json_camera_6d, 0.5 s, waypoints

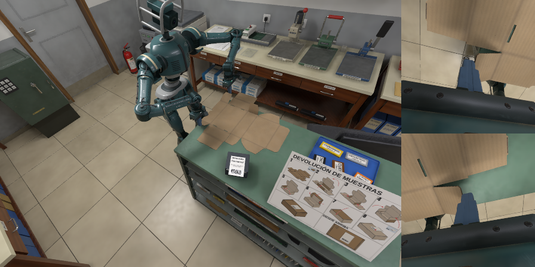R -6 -64 1206, 13 69 71, -60 63 -50, 0. L 224 -318 1387, 18 65 74, -59 67 -45, 0. Base. Camera 1786, -10 -64 -76
{"right": {"position": [-0.006, -0.064, 1.206], "rotation": [0.790, 0.362, -0.495, -0.599, 0.626, -0.498], "gripper": 0.000}, "left": {"position": [0.224, -0.318, 1.387], "rotation": [0.790, 0.353, -0.502, -0.587, 0.674, -0.450], "gripper": 0.000}, "base": [0.000, 0.000, 0.000]}

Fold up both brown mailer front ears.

{"right": {"position": [-0.015, -0.032, 1.219], "rotation": [0.788, 0.367, -0.495, -0.587, 0.690, -0.424], "gripper": 0.000}, "left": {"position": [0.240, -0.313, 1.420], "rotation": [0.794, 0.348, -0.499, -0.597, 0.605, -0.527], "gripper": 0.000}, "base": [0.000, 0.000, 0.000]}
